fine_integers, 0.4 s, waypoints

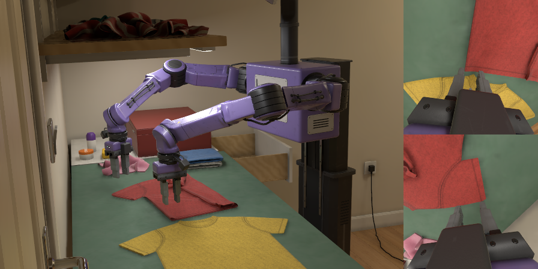R 609 -254 860, -1 0 -100, 89 46 -1, 38. L 549 67 847, 0 0 -100, -100 4 0, 28. Base. Camera 1122 1487 1398, -43 -88 -22, -90 44 -4
60938,-25424,85978,-16368,-26762,117,3796,54851,6707,84674,21766,-22599,-17,2813,0,0,0

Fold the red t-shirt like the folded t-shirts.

62733,-25115,79500,-15561,-27329,21,3796,54733,7006,79480,21800,-22580,22,2813,8,0,-2
